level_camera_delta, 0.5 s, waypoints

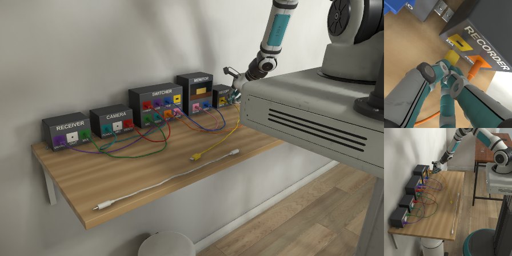R 175 362 1229, -42 76 49, 85 14 52, 2, tips 0 -8 149, 1 2 147, 3 10 152, -7 7 149, -10 -6 148. Base. Camera 1336, 0 38 93, 100 -1 0

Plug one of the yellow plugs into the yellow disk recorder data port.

R493501502506498487552t500534474i459511462m472455455r528464460l540517462 B500500500
